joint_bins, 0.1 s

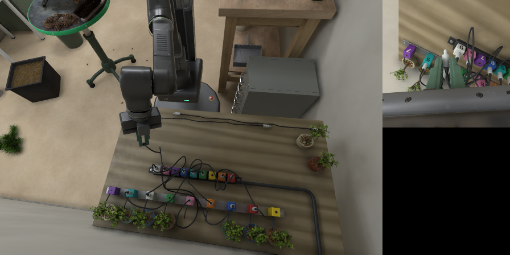R joints -12 18 71 -11 71 -14, 592 3 158, 36 -12 -92, -42 87 -27, 10. Torso joints 254. Base. Camera 784 221 740, -40 -11 -91, -11 99 -7

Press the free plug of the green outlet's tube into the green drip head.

125 132 123 128 116 147 1 128 128 128 128
